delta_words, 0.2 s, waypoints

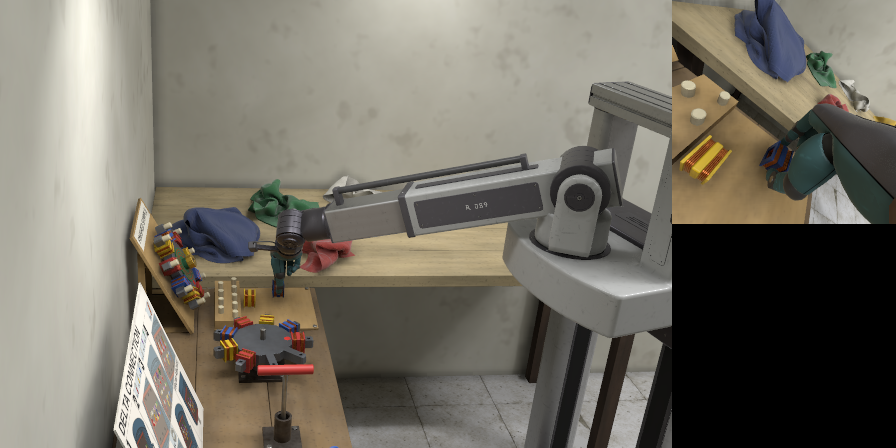R -78 956 1807, 0 100 0, -14 0 99, 18, tips 15 22 122, 16 74 123, 7 36 87, -9 32 78, -19 32 70. Base. Camera 986, 3 40 92, 100 -7 0

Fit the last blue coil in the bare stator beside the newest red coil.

R right 0 close 3t500504500i500497500m500500500r500500499l501500500 B500500500
